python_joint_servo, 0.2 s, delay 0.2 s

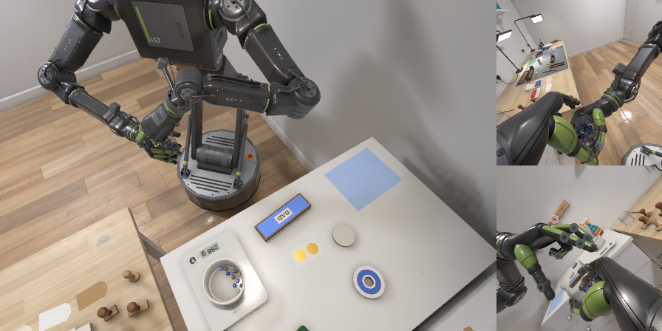R joints 49 37 -89 107 -124 -13 -94, 368 91 141, -34 94 1, 94 34 -1, 37, tips 16 25 123, 21 95 127, 5 60 124, -12 76 121, -28 98 106. L joints 61 48 -57 126 75 -68 38, 381 56 189, -22 -27 -94, -77 64 0, 96, tips 15 10 124, 24 -104 125, 6 -104 126, -10 -40 66, -21 -40 58. Torso joints 438. Camera 791 466 799, -50 -17 -85, -25 97 -5
right.servo_j([0.858, 0.652, -1.560, 1.866, -2.162, -0.226, -1.647])
right.gripper.move(0.037)
right.move_thumb(0.016, 0.025, 0.123)
right.move_index(0.021, 0.095, 0.127)
right.move_middle(0.005, 0.060, 0.124)
right.move_ring(-0.012, 0.076, 0.121)
right.move_little(-0.028, 0.098, 0.106)
left.servo_j([1.058, 0.831, -1.000, 2.204, 1.305, -1.185, 0.665])
left.gripper.move(0.096)
left.move_thumb(0.015, 0.010, 0.124)
left.move_index(0.024, -0.104, 0.125)
left.move_middle(0.006, -0.104, 0.126)
left.move_ring(-0.010, -0.040, 0.066)
left.move_little(-0.021, -0.040, 0.058)
torso.move(0.438)

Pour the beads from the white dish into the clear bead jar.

right.servo_j([0.857, 0.652, -1.559, 1.868, -2.162, -0.224, -1.648])
right.gripper.move(0.022)
right.move_thumb(0.016, 0.043, 0.118)
right.move_index(0.021, 0.091, 0.128)
right.move_middle(0.005, 0.058, 0.124)
right.move_ring(-0.012, 0.075, 0.121)
right.move_little(-0.028, 0.097, 0.106)
left.servo_j([1.101, 0.838, -0.965, 2.201, 1.347, -1.216, 0.689])
left.move_index(0.023, -0.104, 0.125)
left.move_middle(0.006, -0.104, 0.125)
left.move_little(-0.021, -0.039, 0.059)
